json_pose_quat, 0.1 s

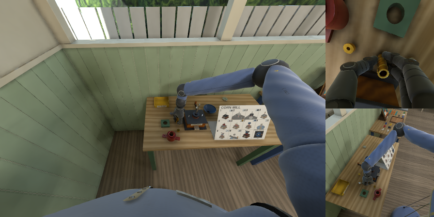R 740 -66 791, 0 1 -100, 91 41 0, 7, tips 0 -14 176, 15 15 178, -15 15 178. Base. Camera 137 4 1617, 67 8 -74, 11 -99 0
{"arm": {"position": [0.740, -0.066, 0.791], "rotation": [0.003, -0.545, -0.839, -0.002], "gripper": 0.007, "thumb": [0.000, -0.014, 0.176], "index": [0.015, 0.015, 0.178], "middle": [-0.015, 0.015, 0.178]}, "base": [0.000, 0.000, 0.000]}

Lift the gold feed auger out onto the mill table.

{"arm": {"rotation": [0.002, -0.545, -0.839, -0.004], "gripper": 0.000, "thumb": [0.000, -0.005, 0.172], "index": [0.015, 0.008, 0.175], "middle": [-0.015, 0.007, 0.175]}}
